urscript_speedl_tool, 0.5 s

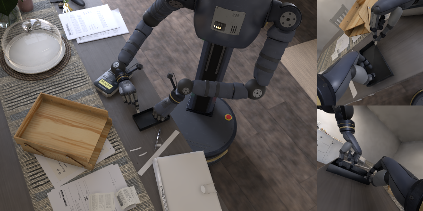R -14 1387 945, 34 68 -65, 18 -73 -67, 0, tips 15 42 124, 16 53 125, 6 45 65, -10 42 58, -22 41 52. L 99 1414 911, 0 100 0, 88 0 48, 7, tips 14 -32 124, 15 -63 125, 6 -43 74, -10 -40 66, -21 -39 60. Camera 1433, 5 82 57, 100 -7 0

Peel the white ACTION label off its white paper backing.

speedl(in_tool([-0.001, 0.000, 0.007, 0.00, 0.00, 0.00]), a=5) # right
rq_move(255) # right
set_thumb([0.000, 0.000, 0.000]) # right
set_index([0.000, 0.000, 0.000]) # right
set_middle([0.000, 0.000, 0.000]) # right
set_ring([0.000, 0.000, 0.000]) # right
set_little([0.000, 0.000, 0.000]) # right
speedl(in_tool([0.000, 0.000, 0.000, 0.00, 0.00, 0.00]), a=5) # left
rq_move(255) # left
set_thumb([0.002, -0.020, -0.006]) # left
set_index([0.003, 0.026, -0.006]) # left
set_middle([0.000, 0.000, -0.005]) # left
set_ring([0.000, 0.000, -0.006]) # left
set_little([0.002, 0.000, -0.006]) # left
